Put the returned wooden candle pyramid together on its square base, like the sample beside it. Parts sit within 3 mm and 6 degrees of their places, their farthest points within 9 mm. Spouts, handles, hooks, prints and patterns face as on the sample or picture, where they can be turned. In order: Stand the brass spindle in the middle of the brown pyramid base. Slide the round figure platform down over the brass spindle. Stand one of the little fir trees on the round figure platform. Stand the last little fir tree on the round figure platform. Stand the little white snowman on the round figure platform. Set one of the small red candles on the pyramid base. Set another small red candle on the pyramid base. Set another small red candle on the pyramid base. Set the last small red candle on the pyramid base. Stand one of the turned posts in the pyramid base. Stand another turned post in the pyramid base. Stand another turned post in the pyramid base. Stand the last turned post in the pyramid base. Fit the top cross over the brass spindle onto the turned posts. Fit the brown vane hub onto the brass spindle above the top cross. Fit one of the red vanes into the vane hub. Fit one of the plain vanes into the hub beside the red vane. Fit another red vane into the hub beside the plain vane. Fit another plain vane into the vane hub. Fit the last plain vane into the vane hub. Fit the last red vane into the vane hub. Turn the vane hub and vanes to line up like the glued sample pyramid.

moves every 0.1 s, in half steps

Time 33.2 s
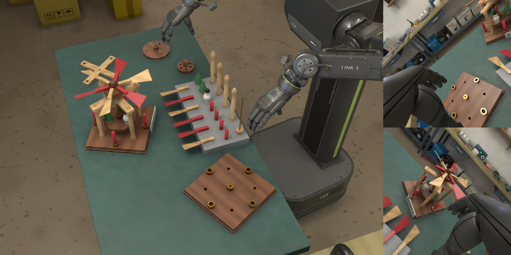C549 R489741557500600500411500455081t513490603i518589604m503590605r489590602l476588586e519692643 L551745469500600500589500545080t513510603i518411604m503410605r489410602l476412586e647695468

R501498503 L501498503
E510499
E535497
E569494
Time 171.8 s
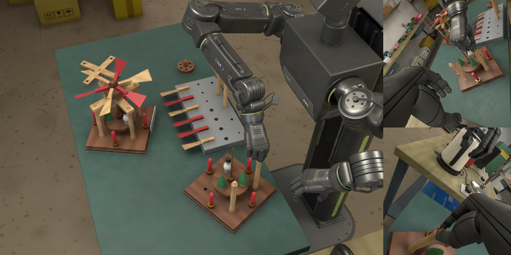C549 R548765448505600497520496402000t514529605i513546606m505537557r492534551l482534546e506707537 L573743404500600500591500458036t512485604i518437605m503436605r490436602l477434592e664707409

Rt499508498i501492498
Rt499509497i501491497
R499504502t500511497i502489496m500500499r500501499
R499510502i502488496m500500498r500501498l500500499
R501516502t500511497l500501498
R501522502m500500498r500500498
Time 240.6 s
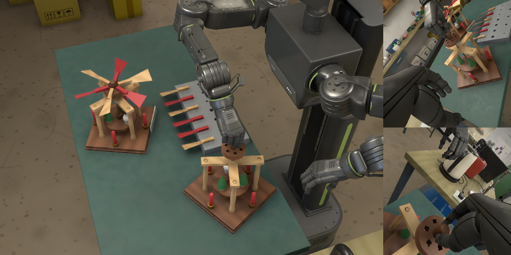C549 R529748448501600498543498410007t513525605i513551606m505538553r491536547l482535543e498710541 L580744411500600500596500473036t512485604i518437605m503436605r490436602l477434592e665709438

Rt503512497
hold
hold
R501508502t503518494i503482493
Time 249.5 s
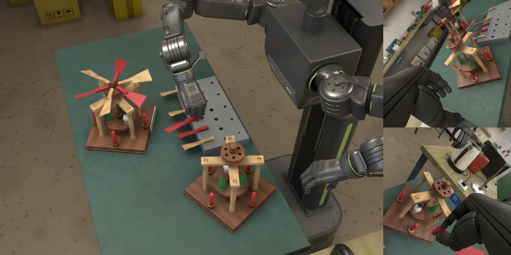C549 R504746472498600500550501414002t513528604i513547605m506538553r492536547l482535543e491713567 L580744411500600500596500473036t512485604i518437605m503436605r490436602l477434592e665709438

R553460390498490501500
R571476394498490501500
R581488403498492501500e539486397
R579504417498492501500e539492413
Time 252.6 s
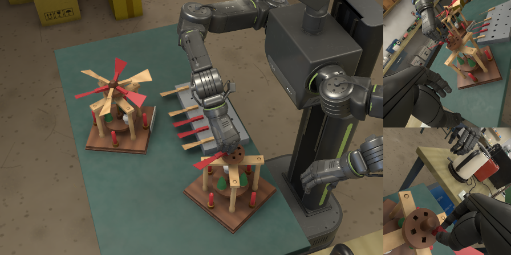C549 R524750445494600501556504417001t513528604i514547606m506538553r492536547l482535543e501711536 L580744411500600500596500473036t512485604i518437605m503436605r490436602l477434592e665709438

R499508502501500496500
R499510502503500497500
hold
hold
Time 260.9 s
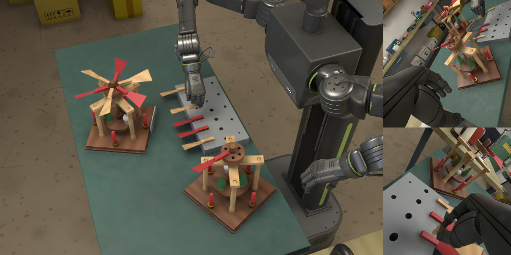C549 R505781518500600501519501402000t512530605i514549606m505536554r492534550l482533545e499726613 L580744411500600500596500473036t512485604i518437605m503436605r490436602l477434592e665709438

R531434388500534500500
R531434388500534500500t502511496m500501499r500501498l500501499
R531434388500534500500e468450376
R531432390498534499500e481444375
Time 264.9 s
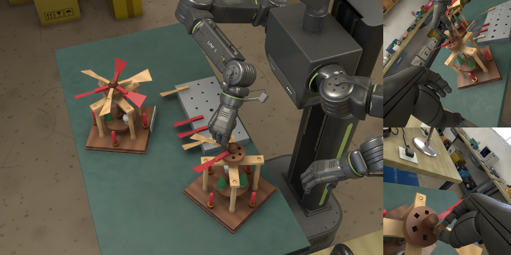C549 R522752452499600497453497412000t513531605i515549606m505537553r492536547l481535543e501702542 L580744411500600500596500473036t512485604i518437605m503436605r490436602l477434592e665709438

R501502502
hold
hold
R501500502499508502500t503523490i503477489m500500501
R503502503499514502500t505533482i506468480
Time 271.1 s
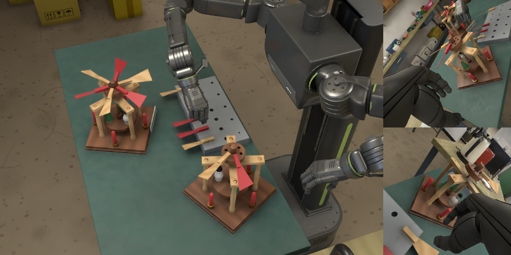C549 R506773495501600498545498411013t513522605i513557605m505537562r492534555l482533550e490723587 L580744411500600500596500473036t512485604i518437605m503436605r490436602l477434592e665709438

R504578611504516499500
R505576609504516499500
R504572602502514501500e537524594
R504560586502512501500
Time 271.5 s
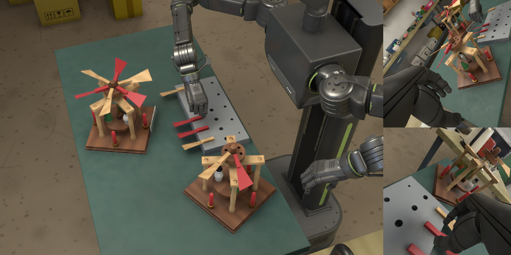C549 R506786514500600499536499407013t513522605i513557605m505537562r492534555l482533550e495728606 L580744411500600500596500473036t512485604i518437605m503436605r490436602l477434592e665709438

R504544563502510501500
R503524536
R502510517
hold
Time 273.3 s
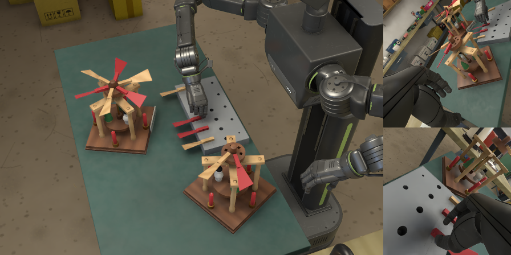C549 R506795520501600500533500406009t513525604i513556605m505537562r492534555l482533550e499732612 L580744411500600500596500473036t512485604i518437605m503436605r490436602l477434592e665709438

R503526503t500504500i500496500
Rt500503500i500497500
Rt500503500i500496500
Rt500504500i500496500
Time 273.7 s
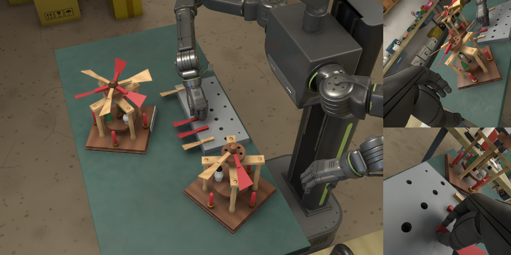C549 R507798520500600500533500406003t512529604i513552605m505537562r492534555l482533550e499734612 L580744411500600500596500473036t512485604i518437605m503436605r490436602l477434592e665709438

Rt500499500i500496500
Rt501500500i500499500
Rt501505498i501496498m500500499
R502496501t501511496i501493497m500500497r500500498l501501498
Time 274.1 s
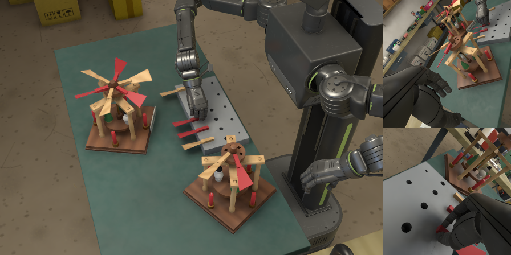C549 R507798520500600500533500406002t513529605i513550605m505537562r492534555l482533550e499734612 L580744411500600500596500473036t512485604i518437605m503436605r490436602l477434592e665709438

R502480501
R502460501500502500500t500509497m500500497r500500497
R503442490500504500500i501493498m500500497l500500498
R506432477500508500500r500500498e491466487
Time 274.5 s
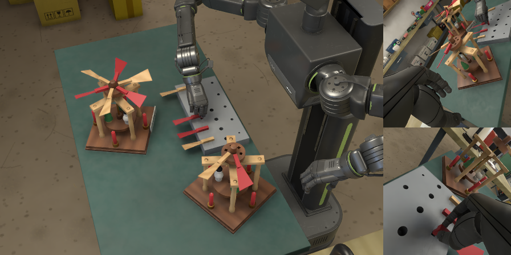C549 R507794520500600500532500405000t512531604i513550605m505537559r492534553l482534548e499731612 L580744411500600500596500473036t512485604i518437605m503436605r490436602l477434592e665709438

R512422454500514500500m500500497r500500498l500500498e481456462
R518418432500520500500
R522414417500524500500t501507498m500500498r500500498l500501498
R523412411500526500500m500500498r500500498
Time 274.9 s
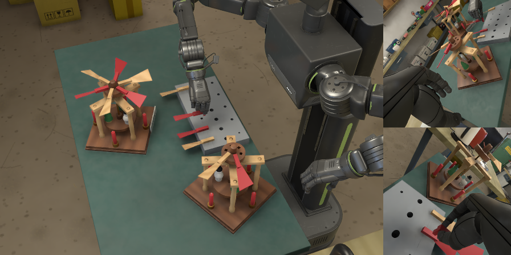C549 R509779509500600500522500402000t512531604i513550605m506537556r492534550l482534545e495724604 L580744411500600500596500473036t512485604i518437605m503436605r490436602l477434592e665709438

R523412411502526501500
R523412411500526500500m500500498r500501498l500501498
R523410411499526502500e492434403
R523410411499526502500e502426403
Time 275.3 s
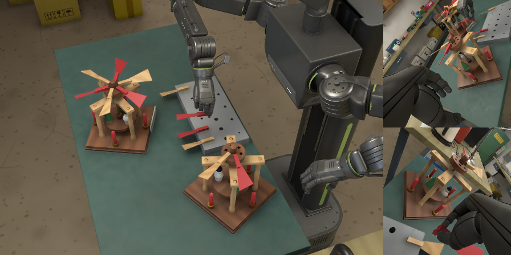C549 R513764493500600502507502400001t512531604i513550605m506537553r492534548l482535543e491713587 L580744411500600500596500473036t512485604i518437605m503436605r490436602l477434592e665709438

R523412411499526502500
R524414409500526500500m500501499r499501499
R525422405500526500500
R526432399500528500500
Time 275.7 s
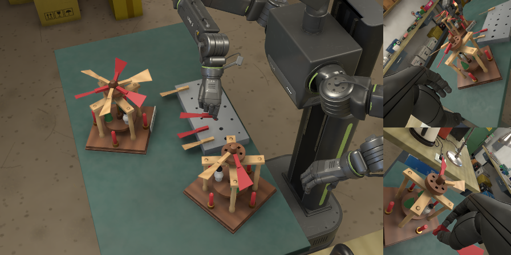C549 R516749476500600503491503400001t512531604i513550605m506538553r491535547l482535543e494701570 L580744411500600500596500473036t512485604i518437605m503436605r490436602l477434592e665709438

R528452392499528502500e538454384
R529472388498526501500e545466382
R527496397498524501500e542482393
R522516417498520501500e535498412
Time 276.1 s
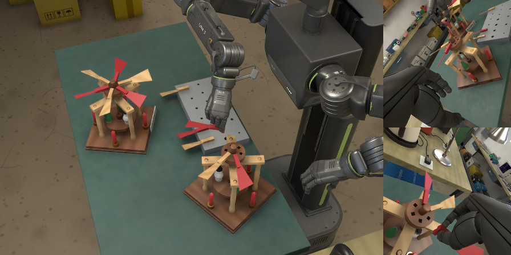C549 R521743457500600503475503403001t512531604i513550605m506538552r491535547l482535543e501695550 L580744411500600500596500473036t512485604i518437605m503436605r490436602l477434592e665709438

R512530447
R507536475e505524466
R502528494e496524484
hold
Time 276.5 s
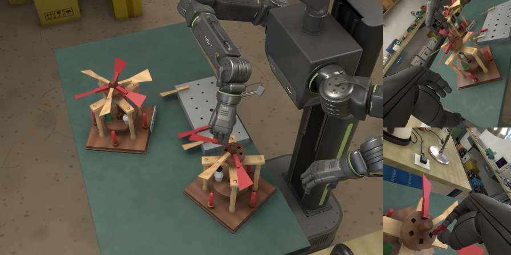C549 R523748450500600503470503405001t512531604i513550605m506538552r491535547l482535543e503698542 L580744411500600500596500473036t512485604i518437605m503436605r490436602l477434592e665709438

hold
R501500502
hold
hold
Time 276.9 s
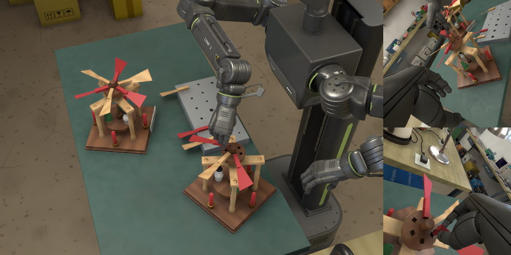C549 R523749450500600503470502405001t512531604i513550605m506538552r491535547l482535543e503698542 L580744411500600500596500473036t512485604i518437605m503436605r490436602l477434592e665709438

R501502504498502501500
R502506507495504505500
R502508507492506506500
R503508505492506506500
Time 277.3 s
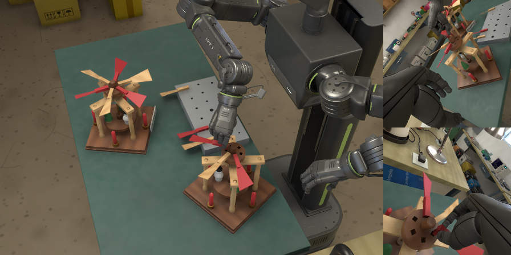C549 R523750450497600500468499405001t512531604i513550605m506538552r491535547l482535543e503698542 L580744411500600500596500473036t512485604i518437605m503436605r490436602l477434592e665709438

R503504505
hold
R501500502498500499500
R501498502
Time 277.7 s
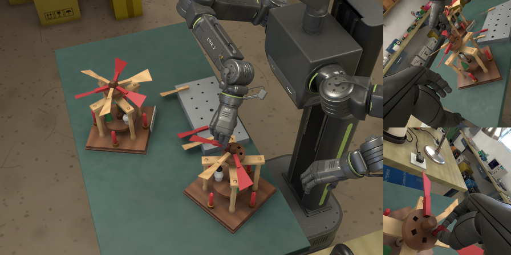C549 R523751450496600498467497406001t512531604i513550605m506538552r491535547l482535543e503698543 L580744411500600500596500473036t512485604i518437605m503436605r490436602l477434592e665709438

Rt502508498r500501500
Rt502509497i501491497
R501502504t502512496i502489496
R499506504i502488496
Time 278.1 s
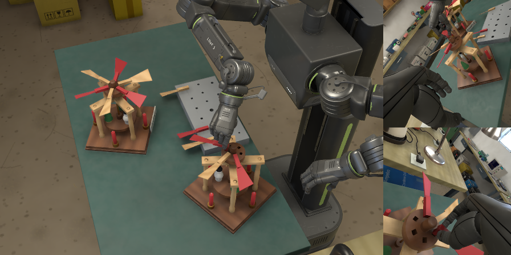C549 R523751450497600498467497406001t513531604i513550605m506538552r491536547l482535543e502698543 L580744411500600500596500473036t512485604i518437605m503436605r490436602l477434592e665709438

R499508504501500498500
R499508504499500498500
R501508502
R501508502496500499500
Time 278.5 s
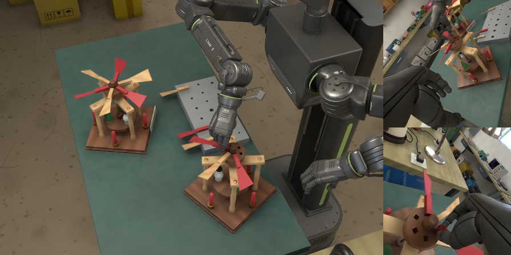C549 R523752450498600497467496406000t513531604i513550605m506538552r491536547l482535543e502699543 L580744411500600500596500473036t512485604i518437605m503436605r490436602l477434592e665709438

hold
hold
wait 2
R501502502498498499500t503520492i504480491m500499501r500500501l500499501
R501506502498494501500t504530484i506471483
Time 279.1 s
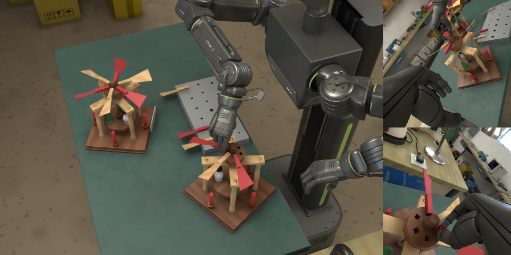C549 R523753450498600496467495406000t513531604i513550605m506538552r491536547l482535543e501700544 L580744411500600500596500473036t512485604i518437605m503436605r490436602l477434592e665709438

R501512504494494500500t505532482i507469481m500500501
R501516504492496498500r500500499
R501520504l500501499
R501520502m500500499
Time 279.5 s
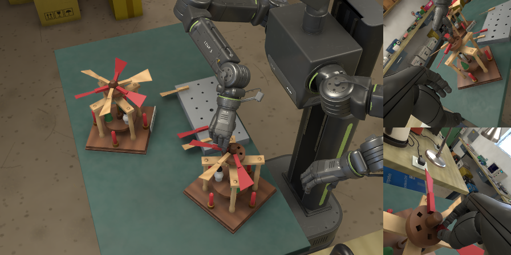C549 R523755450499600492469492405000t513532604i513549605m506538553r491536547l481535543e500702545 L580744411500600500596500473036t512485604i518437605m503436605r490436602l477434592e665709438

R501516502
hold
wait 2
R499508502t504526487i506473486
R499502502500498500500t503522490i504477489
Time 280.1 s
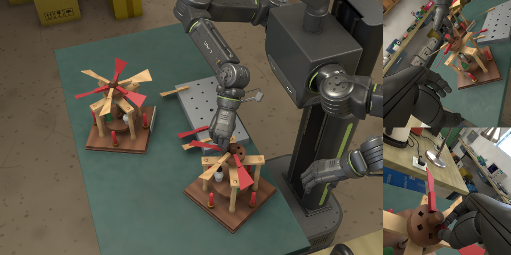C549 R523755451499600492469492405000t512533603i513550605m506538552r491536547l481535542e500702545 L580744412500600500596500473036t512485604i518437605m503436605r490436602l477434592e665709438

R498502499500490500500t503519492i504479491
R499502498500480500500t502518493i503481492
R499502496500468500500t502517493i502483493
R499504496500460500500t502515494i501484493e490520506
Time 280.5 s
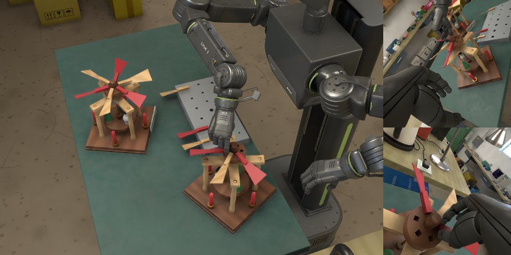C549 R523755450500600492476492403000t513533604i519550605m506538552r491536547l481535542e499704546 L580744411500600500596500473036t512485604i518437605m503436605r490436602l477434592e665709438

R499504496500456500500
R498502493500454500500t505514494i502485494
R500502494500454500500t504514495
R500504492500454500500i500486495
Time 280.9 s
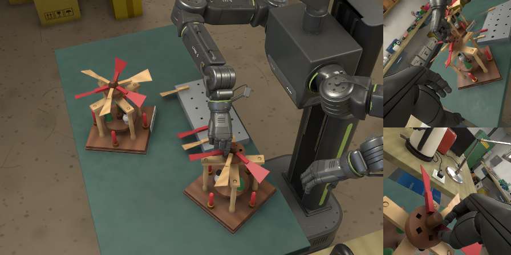C549 R522755448502600492505492400000t512532604i514550605m506538552r491536547l481535542e497708546 L580744411500600500596500473036t512485604i518437605m503436605r490436602l477434592e665709438

R502504492500454500500t504514495
R502504492500454500500i502487495
R502504492500454500500
R502504492500454500500
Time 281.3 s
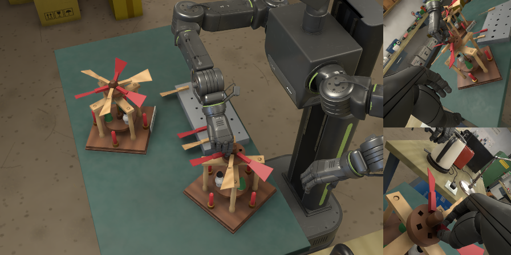C549 R522755447504600493532492406000t513532604i514550605m506538552r491536547l481535542e496716544 L580744411500600500596500473036t512485604i518437605m503436605r490436602l477434592e665709438

R504504493498454499500
R505504495498454499500e510532470
R505502495500454500500e515518465
R505504495500456500500e518506463
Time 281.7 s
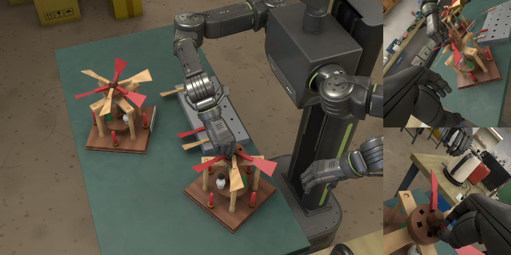C549 R523755445506600494556492418000t514532604i514551605m506538552r491536547l481535542e497722539 L580744411500600500596500473036t512485604i518437605m503436605r490436602l477434592e665709438

R505504495500464500500t501513495e517500467
R505504497500474500500
R504502499500484500500e510494486
hold
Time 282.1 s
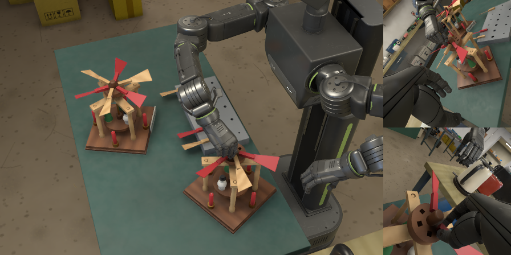C549 R524755444507600495570492429000t514532604i514551605m506538552r491536547l481535542e500721535 L580744411500600500596500473036t512485604i518437605m503436605r490436602l477434592e665709438

hold
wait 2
R499500504t500507498i501493498
R499498502t501500500i500499500
Rt500499500i500501500
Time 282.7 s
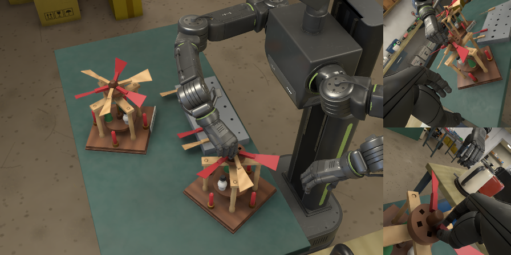C549 R524755444507600495571492430000t514532604i514551605m506538552r491536547l481535542e500721535 L580744411500600500596500473036t512485604i518437605m503436605r490436602l477434592e665709438

R501496502t500498500i500501500
R501478504i500502500e502482499
R498454508t500501500i500499500e505460505
R495430517500504500500t500495500i500504500m500500501r500500501l500500501e502444515
